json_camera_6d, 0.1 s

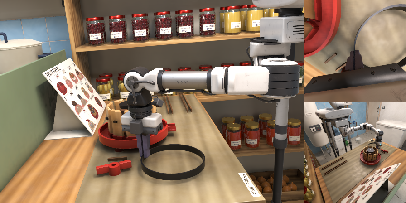R -23 153 896, 8 96 28, 91 5 -42, 3. Base. Camera 432, -8 -96 -27
{"arm": {"position": [-0.023, 0.153, 0.896], "rotation": [0.415, -0.290, 0.862, 0.907, 0.052, -0.419], "gripper": 0.003}, "base": [0.000, 0.000, 0.000]}

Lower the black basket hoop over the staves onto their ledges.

{"arm": {"position": [-0.026, 0.114, 0.885], "rotation": [0.291, -0.289, 0.912, 0.953, 0.006, -0.302], "gripper": 0.000}, "base": [0.000, 0.000, 0.000]}
